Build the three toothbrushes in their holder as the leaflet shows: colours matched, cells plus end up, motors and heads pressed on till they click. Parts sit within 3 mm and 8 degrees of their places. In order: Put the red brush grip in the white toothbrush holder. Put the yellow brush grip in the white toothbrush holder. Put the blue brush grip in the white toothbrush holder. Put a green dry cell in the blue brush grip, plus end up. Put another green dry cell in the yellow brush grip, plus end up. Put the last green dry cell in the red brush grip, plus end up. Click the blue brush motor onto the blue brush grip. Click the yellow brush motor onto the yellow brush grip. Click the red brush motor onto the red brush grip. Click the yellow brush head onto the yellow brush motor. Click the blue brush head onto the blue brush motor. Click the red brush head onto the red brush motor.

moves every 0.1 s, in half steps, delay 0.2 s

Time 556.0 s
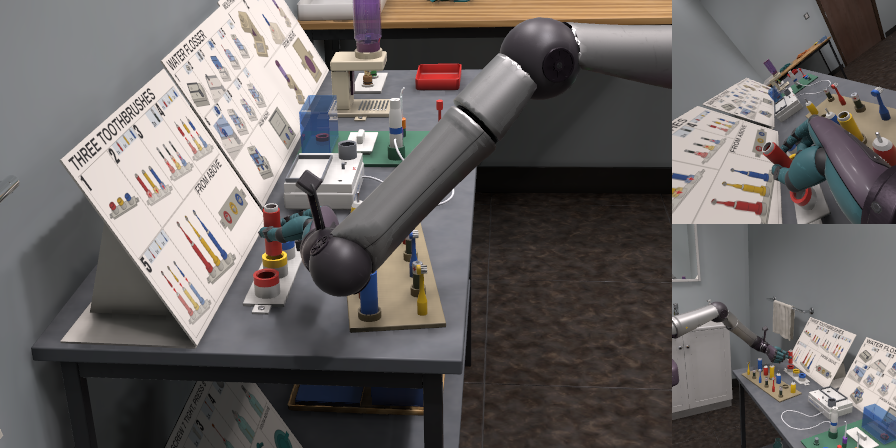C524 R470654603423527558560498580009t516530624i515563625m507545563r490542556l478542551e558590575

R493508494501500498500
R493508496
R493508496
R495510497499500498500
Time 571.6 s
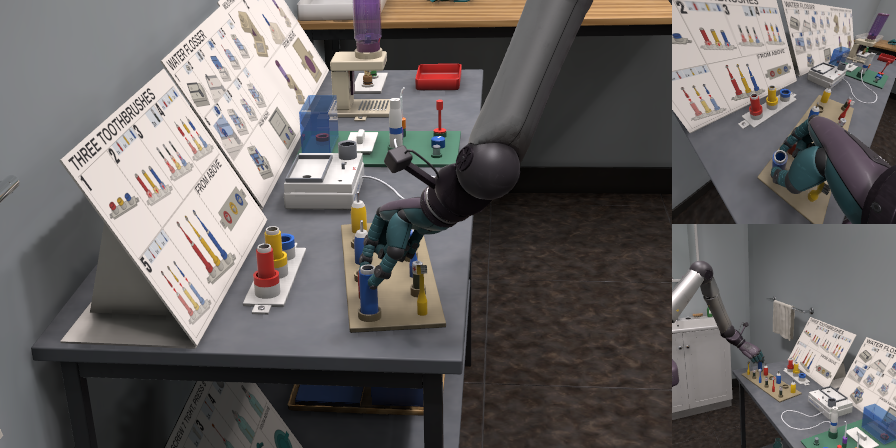C524 R503661578451586485470500595012t515527624i515564626m506544574r490540566l478540559e577543585

Rt500503499i501495498
Rt501508498i501491497m500500498r500501498l501500499
Rt501512497i502488496m500500497r500500497l501500497
Rt501512497
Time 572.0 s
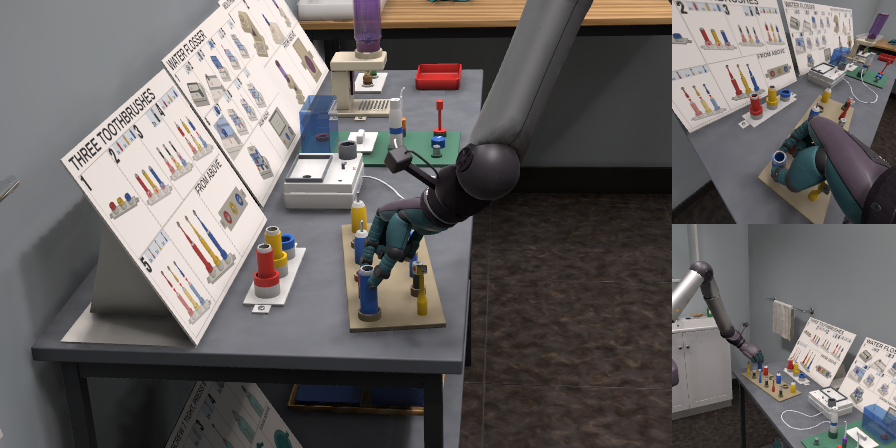C524 R503661578451586485470500595011t515527624i516561626m506544574r490540566l479540559e577543585

Rt501513497i502488496m500500497r500500497
R501494502m500500497r500500497l500500498
R501476502m500500497l500500498
R498452506m500500497r500500497l500501498
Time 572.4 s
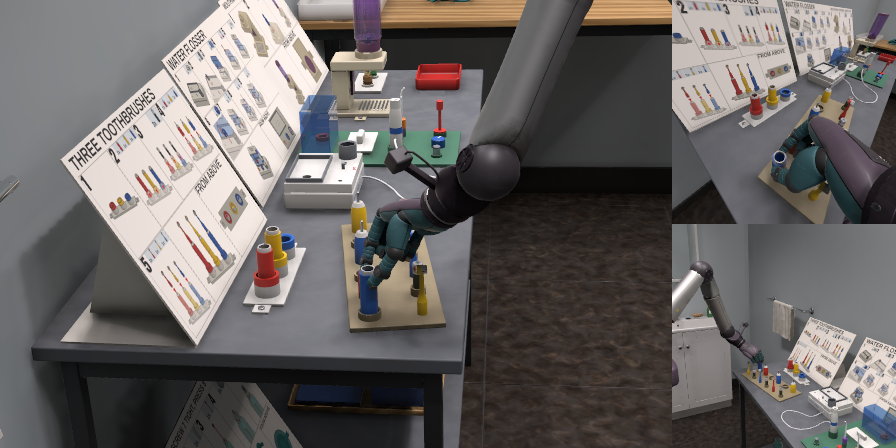C524 R503661578451586485470500595010t515527624i516561626m507544570r490540562l479540556e577543585

R485434519500502500500
R469430537500506500500m500500497r500501497l500501498
R448440563500508500500
R433452588500508500500t502512497m500500497l500501498
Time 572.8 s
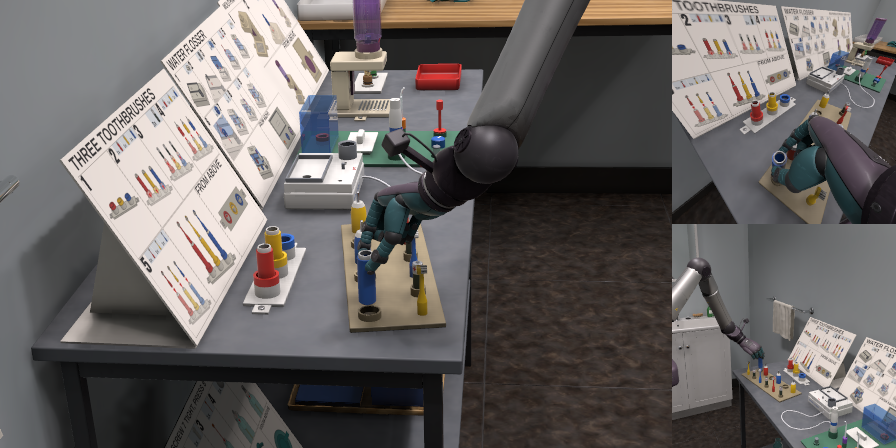C524 R500652581451586486472500596010t515527624i516561626m507544566r491540558l479541553e581538588

R428468605500508500500m500500497r499501498l500501498
R429480618500508500500
R436492624500508500500
R441500627500508500500t501513497m500501499r500502499
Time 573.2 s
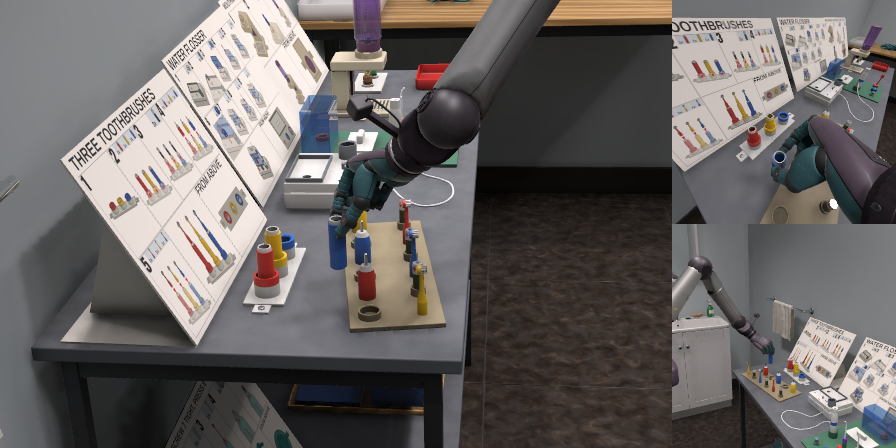C524 R490647595450586487475500597010t516527624i516560626m507544563r490541556l478542551e580538595

R447508629500508500500
R451514630500508500500
R457518621
R465520609501506502500
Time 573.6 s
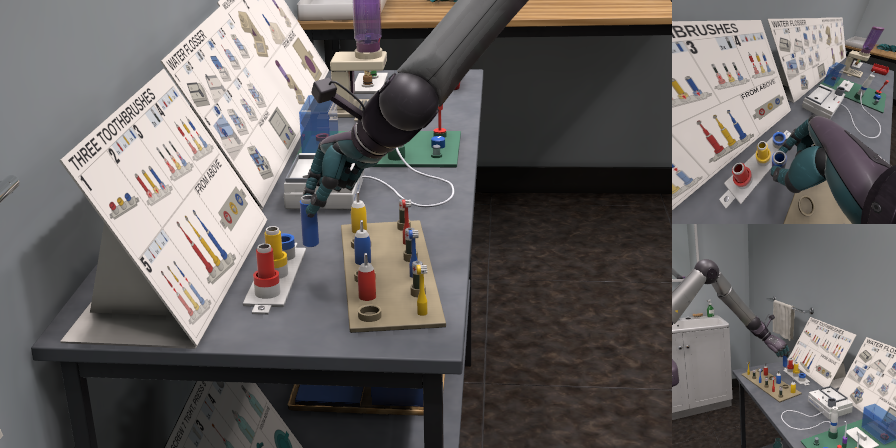C524 R480648617450586490480500598010t516527624i516561626m507545562r490543556l478542551e576542603

R473516584
R482514559
R491508535500502500500
hold
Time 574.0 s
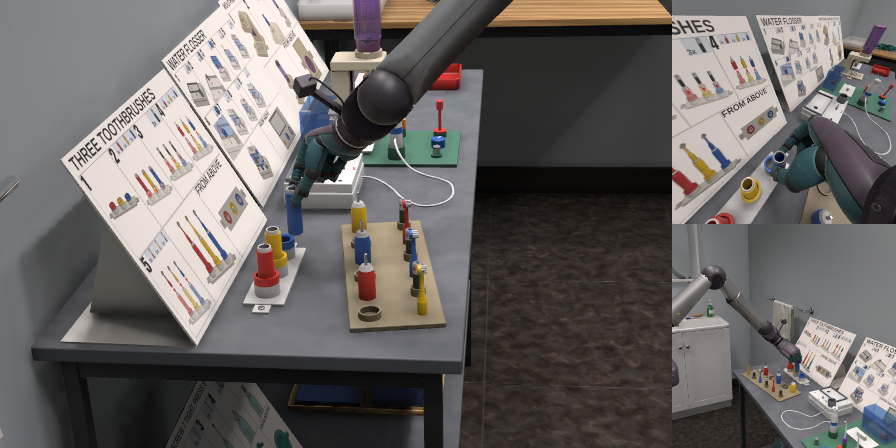C524 R476651629450586491482500598010t515527624i516561626m507545562r490543556l478542551e573547609

hold
hold
hold
hold
hold
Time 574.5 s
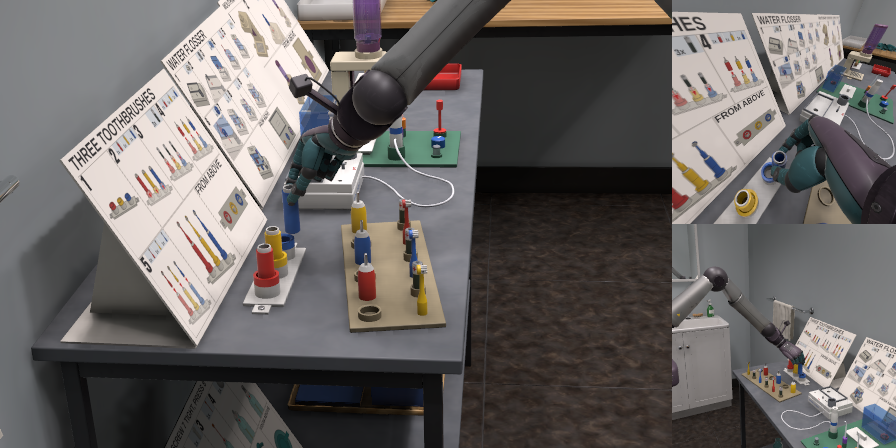C524 R475652632450586491483500599010t515527624i516561626m507545562r490543556l478542551e572548611

R494502500498500501500
R485504500495500503500
R479506501493500502500
R479508501493500502500
R485512500
R492518500
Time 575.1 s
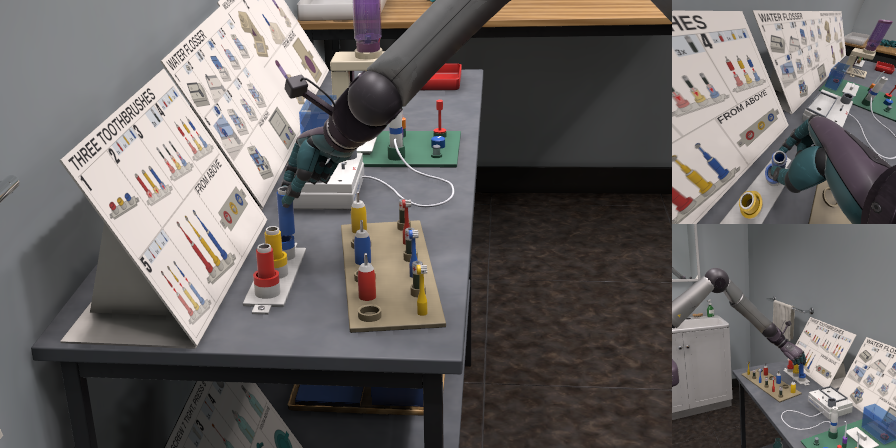C524 R472653632449585489483502598010t515527624i516561626m507545562r490543556l478542551e571550612

R498526499
R500532500
R502532501
R502530501
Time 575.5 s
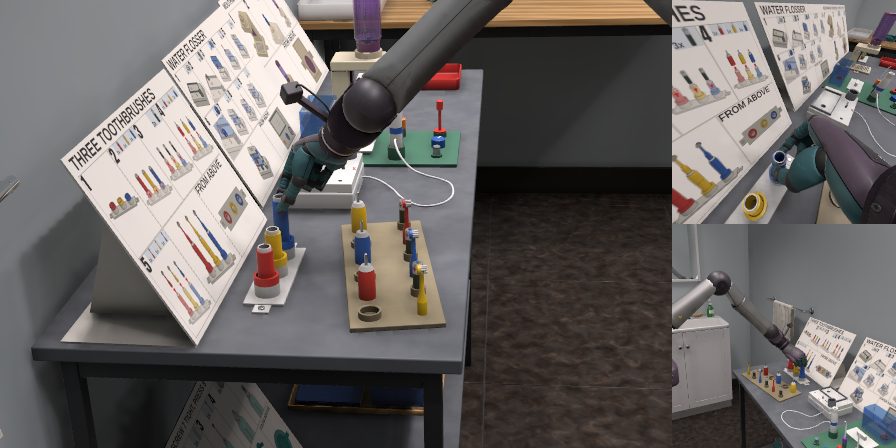C524 R471656632449585488483503598010t515527624i516561626m507545562r490543556l478542551e569552612

R502524501
R502518501
hold
hold
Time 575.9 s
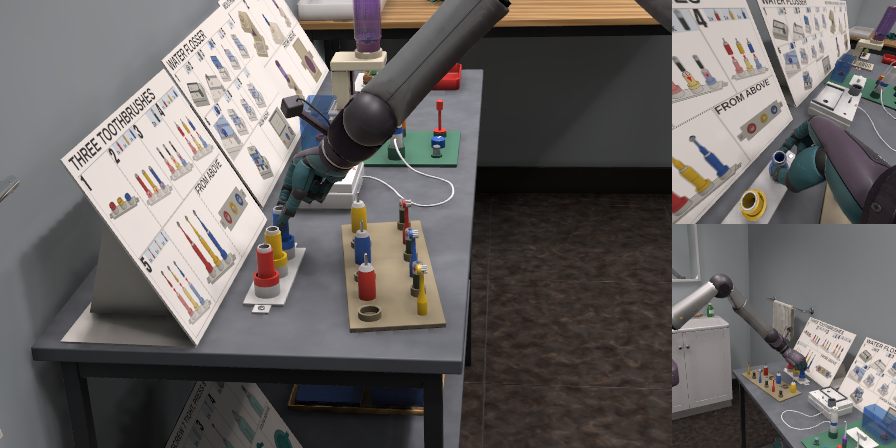C524 R471661632448585488483503598010t515527624i516561626m507545562r490543556l478542551e567555611

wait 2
Rt501510498i501492498
Rt500503499i500497499
Rt500499500i500501500
Rt500496500i500503500
Rt500495500i500505500
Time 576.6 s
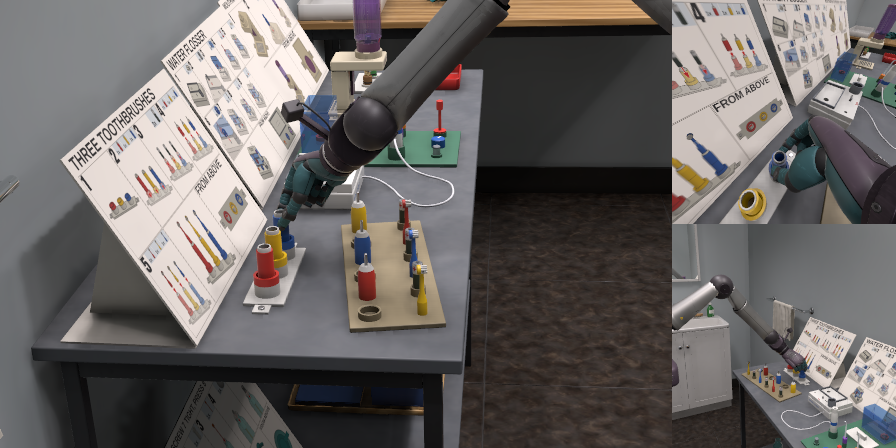C524 R471662632448585488483503598012t515527624i515562626m507545562r490543556l478542551e567556611

Rt500490500i500513500m500499505r500498504l500498504
Rt500495500i500510500m500499504l500499503
Rt500498500m500498508r500498507l501498506
Rm499499507r500499505l500499503
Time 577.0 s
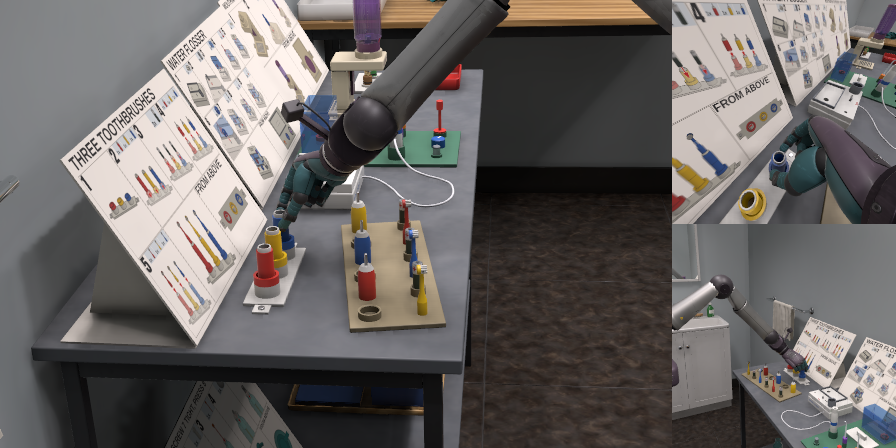C524 R471662632449585488483503598025t515519625i516572626m507544566r490541559l478540553e567556611

Rm499500506r500500503l500500503
R506498502t500501500m500500504r500500502l500500502
R520494501500502500500r500500502
R540488505i499499500
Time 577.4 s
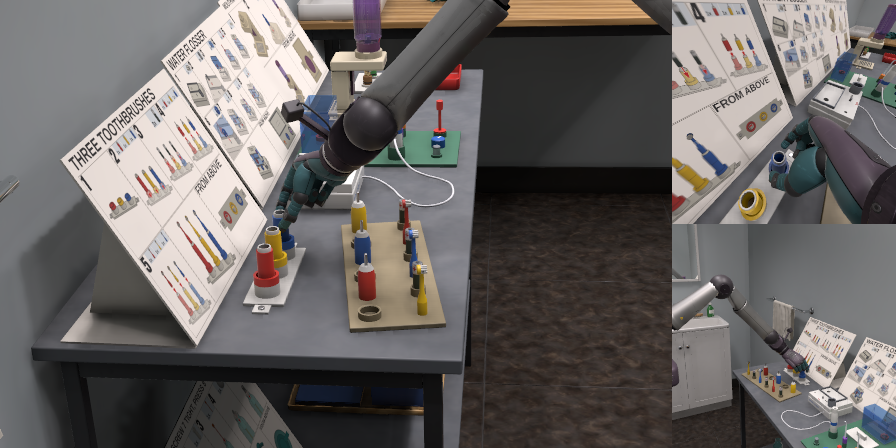C524 R471662632449585488483503598024t515520624i516574626m506543573r490541563l478540557e567555611

R570478510500506500500r500500502l501500501
R596470519500508500500t500505500i500494500l501500501e542438482
R614466532502510501500
R621466543502512499500t499502500i500498500
